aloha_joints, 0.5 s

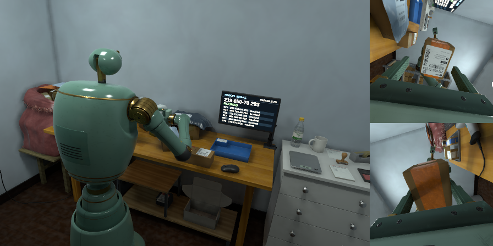R joints 30 33 -21 103 143 -78 43, 456 -88 249, -1 100 0, 0 0 -100, 80. L joints 27 12 -12 105 123 -91 58, 460 27 238, 2 -100 -4, 1 -4 100, 102. Torso joints 289. Base. Camera -841 -787 786, 87 32 -37, 37 -93 6
[0.468, 0.210, -0.206, 1.825, 2.145, -1.580, 1.011, 0.92, 0.523, 0.574, -0.365, 1.804, 2.489, -1.357, 0.744, 0.73, 0.289, 0.000, 0.000, 0.000]

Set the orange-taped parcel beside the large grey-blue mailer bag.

[0.462, 0.195, -0.205, 1.814, 2.176, -1.580, 0.984, 0.92, 0.523, 0.573, -0.364, 1.802, 2.491, -1.357, 0.742, 0.59, 0.289, 0.000, 0.000, 0.000]
